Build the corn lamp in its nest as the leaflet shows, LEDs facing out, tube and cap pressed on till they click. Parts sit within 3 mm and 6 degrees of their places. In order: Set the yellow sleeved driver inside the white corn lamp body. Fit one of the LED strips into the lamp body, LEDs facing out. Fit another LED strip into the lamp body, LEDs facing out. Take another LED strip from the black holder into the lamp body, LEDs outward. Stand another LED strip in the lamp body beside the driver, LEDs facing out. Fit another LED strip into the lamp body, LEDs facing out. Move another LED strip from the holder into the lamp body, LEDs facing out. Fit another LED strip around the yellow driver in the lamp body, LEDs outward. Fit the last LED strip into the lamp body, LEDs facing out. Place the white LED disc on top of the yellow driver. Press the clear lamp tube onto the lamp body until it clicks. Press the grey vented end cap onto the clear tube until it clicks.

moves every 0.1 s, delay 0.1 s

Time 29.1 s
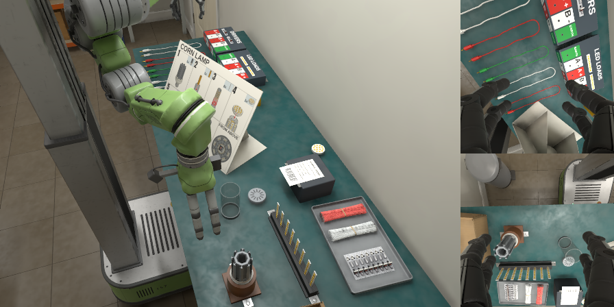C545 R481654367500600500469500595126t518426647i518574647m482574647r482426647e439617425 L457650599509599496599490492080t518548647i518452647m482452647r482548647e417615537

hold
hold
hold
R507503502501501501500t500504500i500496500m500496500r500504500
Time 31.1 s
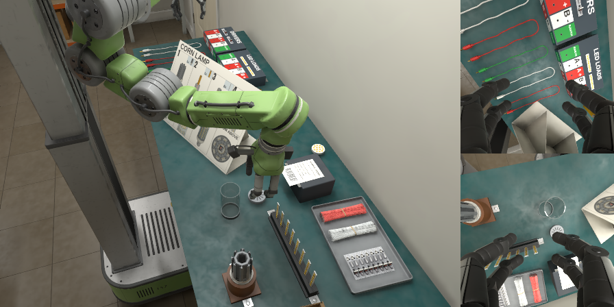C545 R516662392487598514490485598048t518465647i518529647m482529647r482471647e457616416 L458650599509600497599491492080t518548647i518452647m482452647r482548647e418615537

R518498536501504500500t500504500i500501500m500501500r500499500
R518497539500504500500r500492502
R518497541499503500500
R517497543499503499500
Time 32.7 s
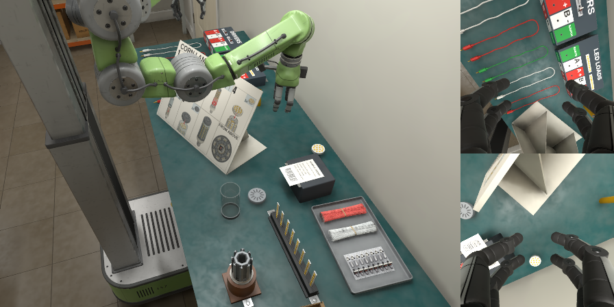C545 R539665475495600504512496599039t518472647i518528647m482528647r482473647e473620441 L458650599509600497599491492080t518548647i518452647m482452647r482548647e418615537

R494520561499509498500
R491523559499510498500
R490525557499511497500
R488527556499512498500
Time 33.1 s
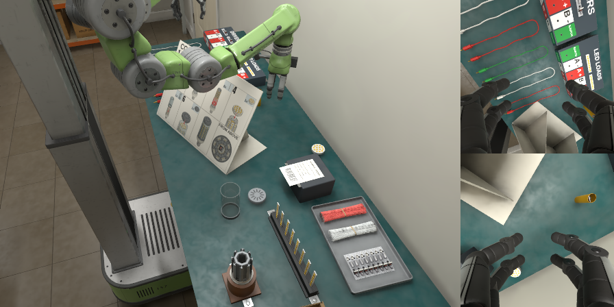C545 R537674502497600501525500597039t518472647i518528647m482528647r482473647e477623455 L458651599509600497599491492080t518548647i518452647m482452647r482548647e417615537

R486529554500512498500
R487526546501511498500
R488523537501510498500
R491516525501508499500
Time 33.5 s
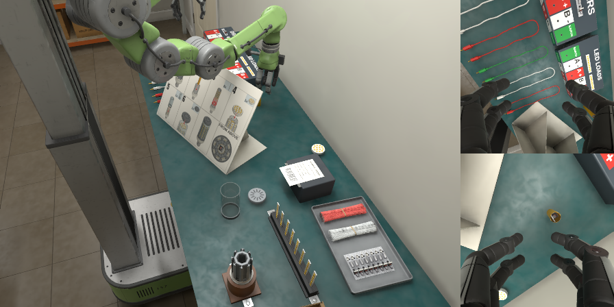C545 R531685524499600499540501592039t518472647i518528647m482528647r482473647e479622468 L458651599509600497599491492080t518548647i518452647m482452647r482548647e417615537

R494510514
R498504504501502499500
hold
R500499498
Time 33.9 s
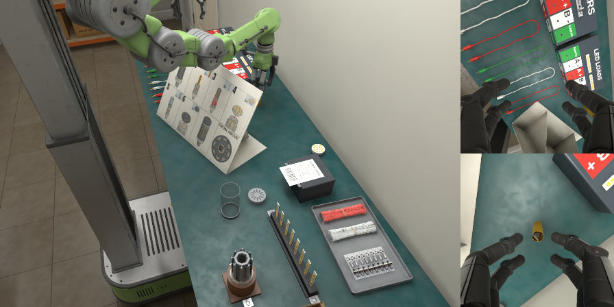C545 R529690532500600499547501588039t518472647i518528647m482528647r482473647e479620473 L458651599509600497599490492080t518548647i518452647m482452647r482548647e417615537

hold
hold
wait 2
R500498498
hold
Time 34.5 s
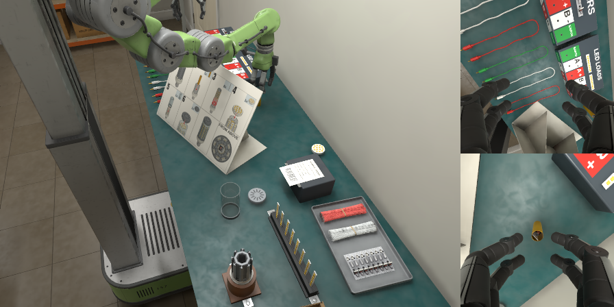C545 R529690532501600500547500588039t518472647i518528647m482528647r482473647e479620473 L458651599509600496599490492080t518548647i518452647m482452647r482548647e417615537

R499499498
hold
hold
R501506498500500501500t500506500i500495500m500495500r500505500
R503512497
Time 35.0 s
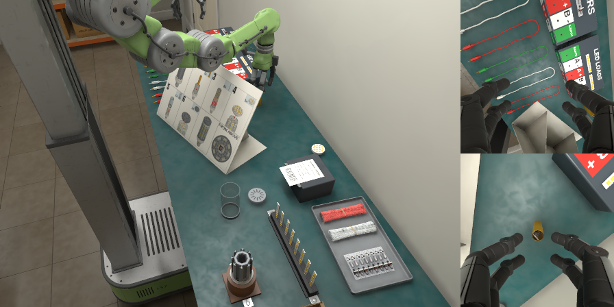C545 R529690532501600500547500588039t518472647i518528647m482528647r482473647e479620473 L458651599509600496599490492080t518548647i518452647m482452647r482548647e417615537

R503515497t500506500i500495500m500495500r500505500
R501513498501500500500t500506500i500495500m500495500r500505500
R499508498t500506500i500495500m500495500r500505500
Rt500506500i500495500m500495500r500505500
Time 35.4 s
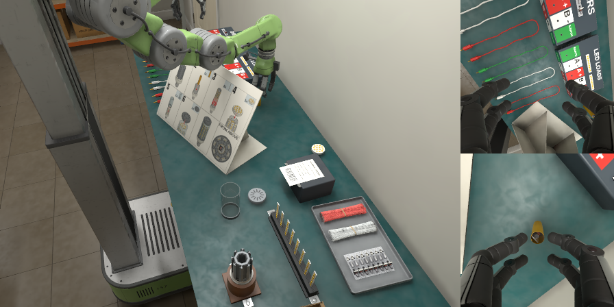C545 R530696531499600500547501588026t518480647i518522646m482522646r482478647e480620474 L458651599509600496599490492080t518548647i518452647m482452647r482548647e417615537

Rt500506500i500495500m500495500r500505500
Rt500506500i500495500m500495500r500505500
R499499499t500501500i500500499m500495500r500505500
Ri500500499m500495500r500505500
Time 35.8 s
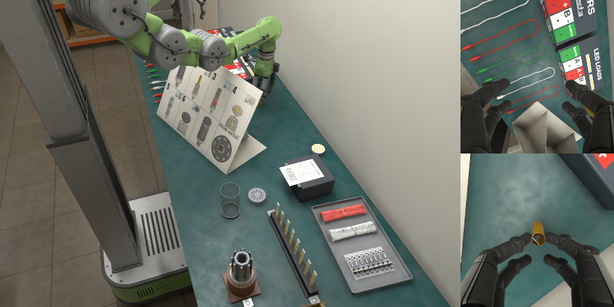C545 R530697531499600500547500588017t518486647i518519647m482516647r482484647e480620473 L458650599509600496599490492080t518548647i518452647m482452647r482548647e417615537

Rm500495500r500505500
Rt500500499m500495500r500505500
Rm500495500r500505500
Rm500495500r500505500
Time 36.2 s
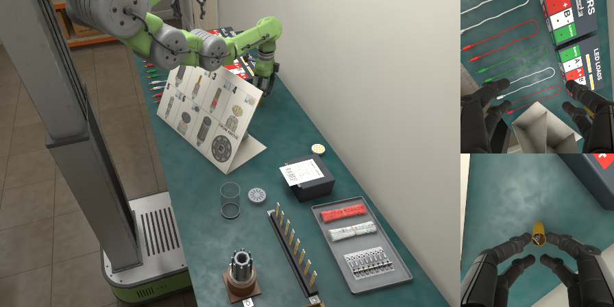C545 R530697531499600500547500588018t518485647i518520646m482511647r482490647e480620474 L458651599509600496599491492080t518548647i518452647m482452647r482548647e417615537

Rm500495500r500505500
Rt500505498i500494498m500495497r500505497
Rt500509496i500488496m500490494r500510494
R500498499t500512495i500483494m500485491r500515491
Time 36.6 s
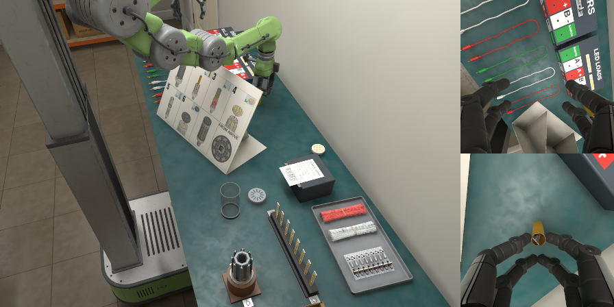C545 R530697531499600500547500588017t518486646i518519646m482507647r482494647e480620474 L458651599509600496599490492080t518548647i518452647m482452647r482548647e417615537

R500491499m500486493
R500481498r500514493
R501466492
R503455484500499500500
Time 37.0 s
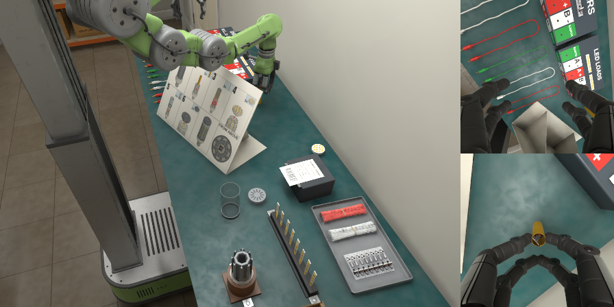C545 R530693531500600500547500588014t518487646i518518646m482506645r482495645e480620473 L458651599509600496599491492080t518548647i518452647m482452647r482548647e417615537

R508458468500497500500
R513468453500495500500
R516480443499494501500e500502470 Le501501501
R518488439499493501500
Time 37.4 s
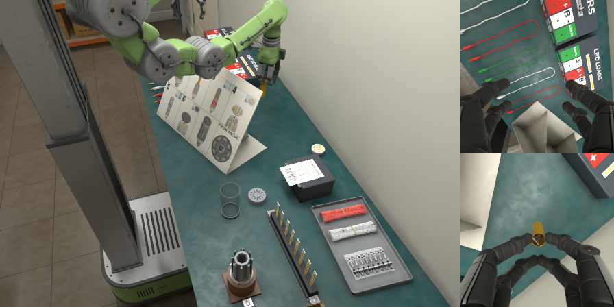C545 R533677520500600501544499590014t518487646i518518646m482506645r482495645e478622465 L458651599509599496599490492080t518548647i518452647m482452647r482548647e417615537

R518493438499493501500
R518495438499494500500
R518493438499494500500
R517493438499494500500
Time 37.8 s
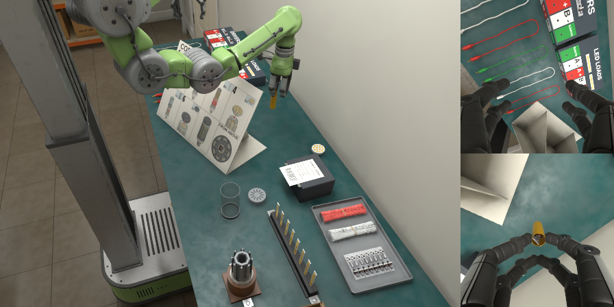C545 R541673495500600501535499594014t518487646i518518646m482506645r482495645e478624452 L458651599509600496599490492080t518548647i518452647m482452647r482548647e418615537

R516493437499493500500
R514493437499493500500
R511493436499493500500
R507493436499494500500
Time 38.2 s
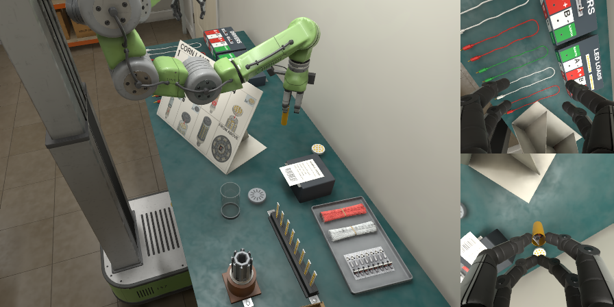C545 R548670470500600501526499596014t518487646i518518646m482506645r482495645e478624441 L458650599509600496599490492080t518548647i518452647m482452647r482548647e417615537

R502493436499493500500
R499493436499493500500
R495493437499493500500
R491493437499493500500
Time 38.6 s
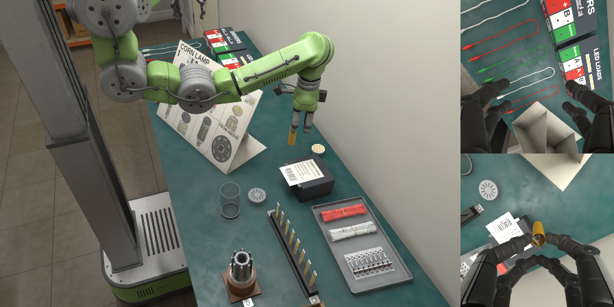C545 R550668443500600501517499599014t518487646i518518646m482506645r482495645e476623431 L458650599509600496599490492080t518548647i518452647m482452647r482548647e417615537

R487493438499493501500
R484493439499494501500
R480493440499494500500
R476493441500493500500
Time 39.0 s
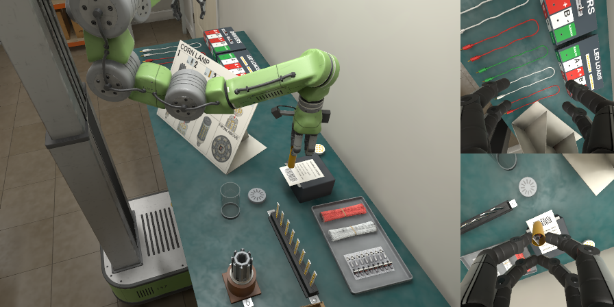C545 R546665418500600500507500600014t518487646i518518646m482506645r482495645e471621423 L458650599509600496599490492080t518548647i518452647m482452647r482548647e418615537

R472493443500493500500
R470493444499494501500
R468493445499494501500
R467493445499494501500
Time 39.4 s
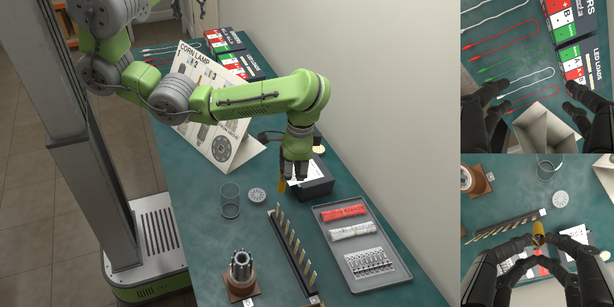C545 R535662394500600501498499600014t518487646i518518646m482506645r482495645e464619417 L458650599509600497599490492080t518548647i518452647m482452647r482548647e418615537

R467494445499494500500
R467494445499493500500
R467494446499493501500
R469493448499494501500
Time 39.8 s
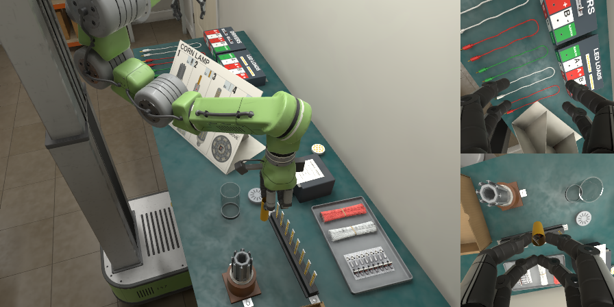C545 R522659371500600501488499599014t518487646i518518646m482506645r482495645e460616411 L458650599509600496599490492080t518548647i518452647m482452647r482548647e418615537

R473494454499495500500
R477496463499496500500
R485501476
R492506488
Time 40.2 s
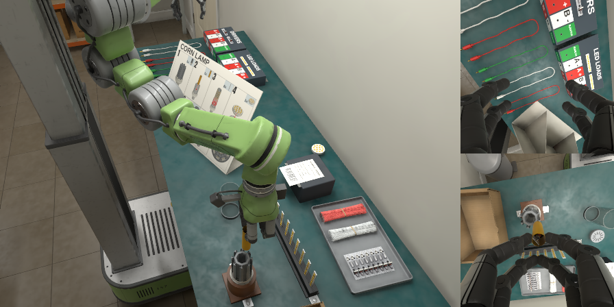C545 R511657352500600500481500598014t518487646i518518646m482506645r482495645e458613405 L458650599509600497599490492080t518548647i518452647m482452647r482548647e418615538

R497506497499499500500
hold
hold
R499499500
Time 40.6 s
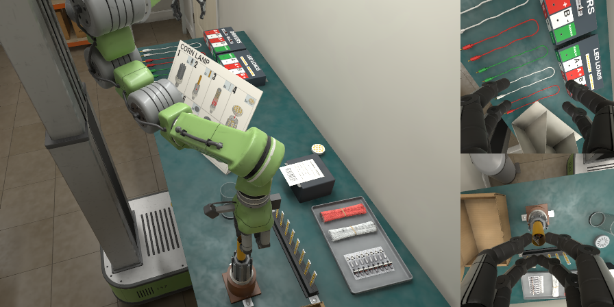C545 R509659349500600500479500598014t518487646i518518646m482506645r482495645e458614404 L458650599509600497599491492080t518548647i518452647m482452647r482548647e418615538

hold
R500499499501500500500
R501500500502500500500
R500504500502500500500
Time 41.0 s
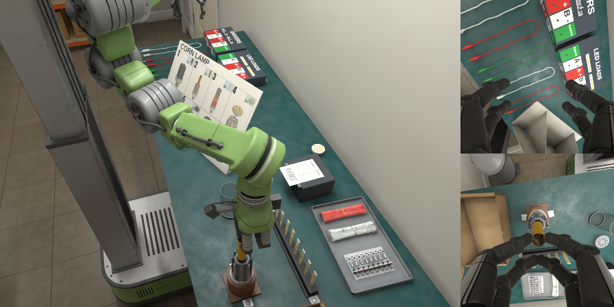C545 R509659349500600500479500598014t518487646i518518646m482506645r482495645e458614404 L458650599509600497599491492080t518548647i518452647m482452647r482548647e418615538

R499509500
R499513499
R499516500
R499523500
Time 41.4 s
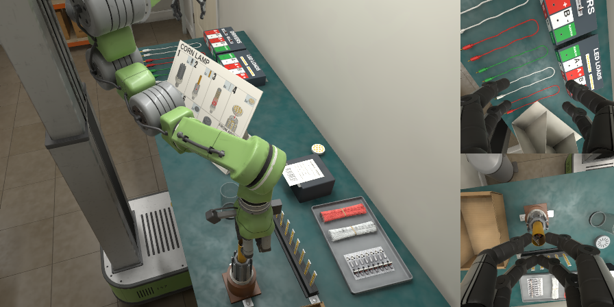C545 R509663348499600502479498598014t518487646i518518646m482506645r482495645e459615403 L458650599509600497599491492080t518548647i518452647m482452647r482548647e418615538

R498529500
R499526500
R499518500t500507497i500488495m500490495r500510495
R499509500t500502500i500496499m500496499r500504499
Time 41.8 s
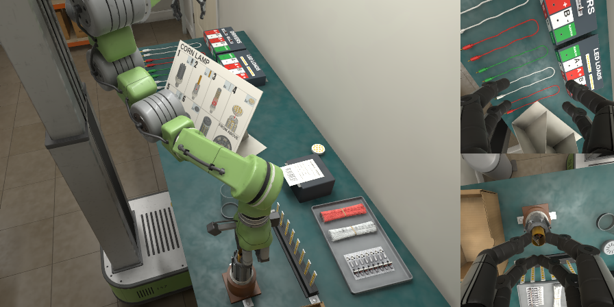C545 R509674348499600502479498598014t518487646i518518646m482506645r482495645e458621404 L458650599509600497599491492080t518548647i518452647m482452647r482548647e418615537

R499503500t500499500i500501500m500501500r500499500
R499500500t500499500m500501500r500499500
Rt500499500i500502500m500502500r500498500
Rt500498500i500502500m500502500r500498500
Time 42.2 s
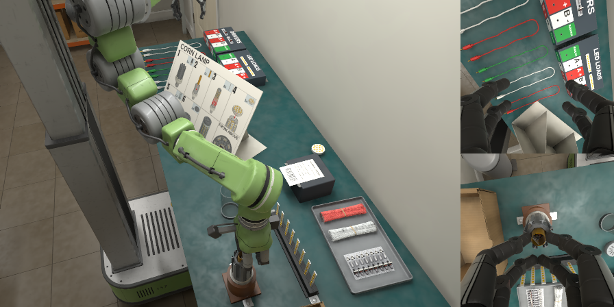C545 R509676349500600502479498598018t518485646i518519646m482508646r482493646e458622404 L458650599509600497599491492080t518548647i518452647m482452647r482548647e418615538

Rt500494500i500506500m500507500r500493500
Rt500493500i500506500m500512500r500487500
Rt500496500i500504500m500512500
R498499501i500501500m500508501r500492501
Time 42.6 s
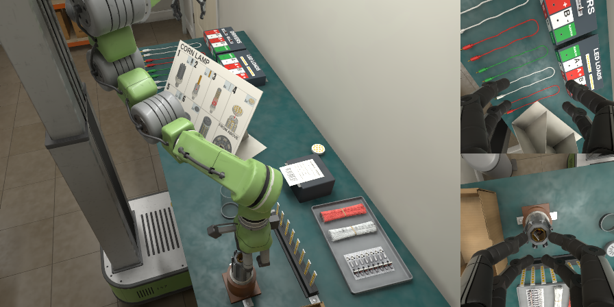C545 R509676349500600502479498598030t518479646i518525646m482516646r482484646e458622404 L458650599509600497599491492080t518548647i518452647m482452647r482548647e418615537

Ri500498500m500504501r500496501
Ri500497500
hold
R498500500t500499500r500499500
hold
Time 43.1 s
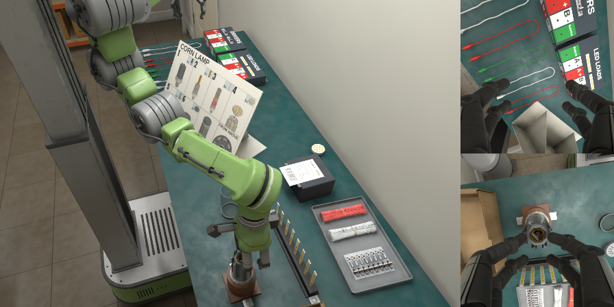C545 R509676349500600502479498598028t518478646i518523646m482521647r482479647e458622404 L458650599509600497599491492080t518548647i518452647m482452647r482548647e418615537

R499495501t500505500i500496500m500495500r500505500
R500487501500499500500t500505500
R504486512500490500500t500505500i500496500m500495500r500505500
R512492530500474500500t500503500i500496500m500497500r500504500
R518502545500460500500t500500501i500499500m500499500r500501500
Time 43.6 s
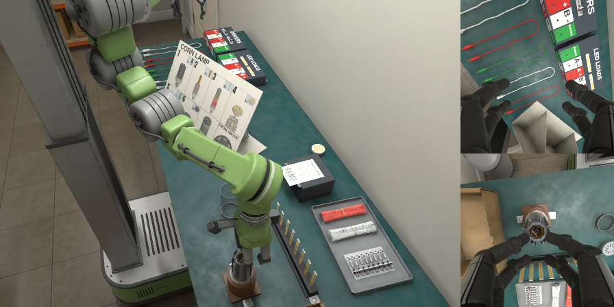C545 R510672350500600501474498597020t518483646i518519646m482517647r482483647e458620405 L458650598509600497599491492080t518548647i518452647m482452647r482548647e418615538

R521510553500453500500t500504499i500495499m500494498r500506498
R522515554500450500500t500501500i500499501m500499500r500501500
R521516554500450499500i500498501
R520517552501450499500
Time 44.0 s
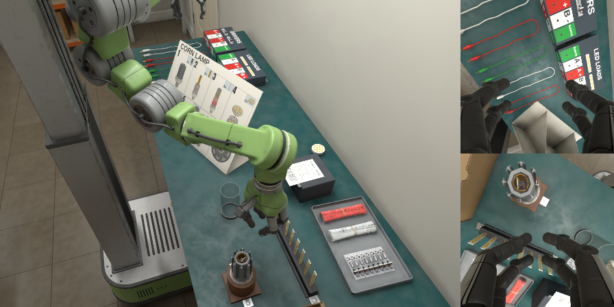C545 R519675371498600500422499562013t518486646i518515646m482513646r482487646e456621414 L458650599509600497599491492080t518548647i518452647m482452647r482548647e418615537

R519517550501450499500i500499500r500499500
R517516545501454499500
R514514538501461499500
R510512527501472499500
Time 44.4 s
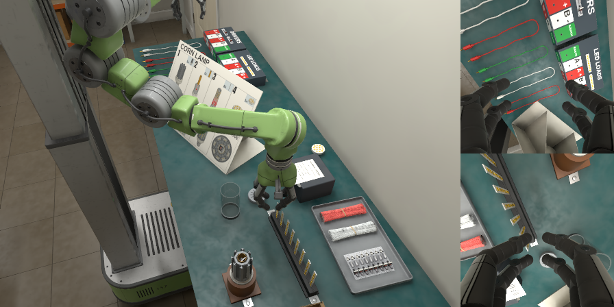C545 R527682392499600499400499496014t518485647i518515647m482514647r482485647e455623419 L458650599509600497599491492080t518548647i518452647m482452647r482548647e418615537

R506511514501485499500
R502509505501494499500
hold
R499501499500500500500
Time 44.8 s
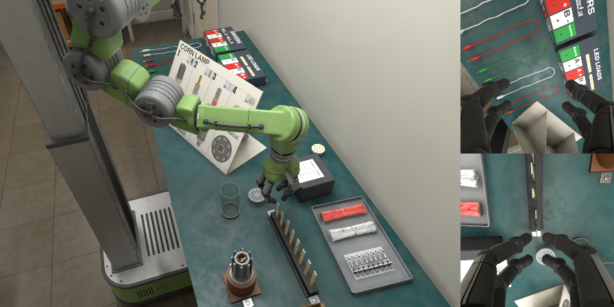C545 R530687400500600500405499469014t518485647i518515647m482514647r482485646e456624420 L458650599509600497599491492080t518548647i518452647m482452647r482548647e418615537

hold
hold
R499504499
R499509499t500503500i500497500m500497500r500502500
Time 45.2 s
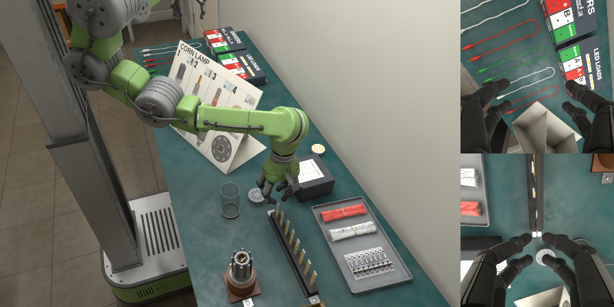C545 R530688400499600500405499469014t518485647i518515647m482514647r482485646e456624420 L458650599509600497599491492080t518548647i518452647m482452647r482548647e418615537

R499512498500500499500t500505500i500494500m500495500r500505500
R499510498t500505500
Rt500505500i500494500m500495500r500505500
R499501500t500505500i500494500m500495500r500505500
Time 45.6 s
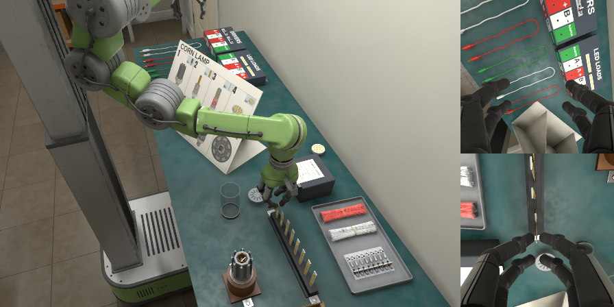C545 R530692399500600500405500469004t518490647i518510647m482510647r482489647e456626420 L458650599509600497599491492080t518548647i518452647m482452647r482548647e418615537

Rt500505500i500495500m500495500r500505500
R499500500t500501500i500498499m500498500r500503500
Rt500506497i500489495m500491496r500508496
R499498499t500512493i500480489m500483490r500517490
R499491499t500517490i500474485m500477486r500523486
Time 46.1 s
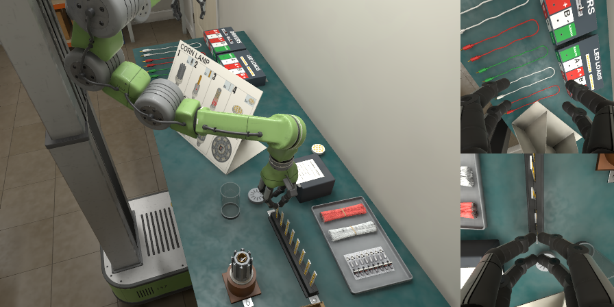C545 R530692399500600500405500469000t518493647i518508647m482506647r482493647e455626420 L458650599509600497599491492080t518548647i518452647m482452647r482548647e418615537

R500482500500502500500t500516491
R501472500500510500500t500516492
R502465500500521500500
R503458497500535500500
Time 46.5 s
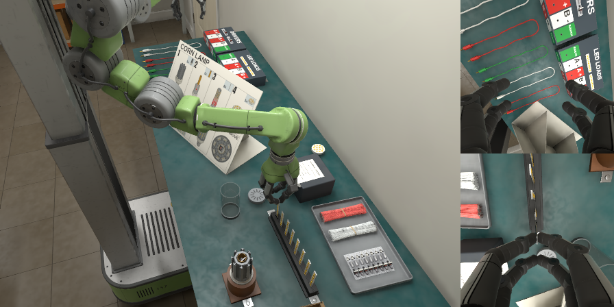C545 R530686399500600500403500474000t518494646i518506647m482505645r482495645e456624420 L458650599509600497599491492080t518548647i518452647m482452647r482548647e418615537

R503455493500546500500
R500458484501551500500
R494466474501552500500
R487474463500553501500
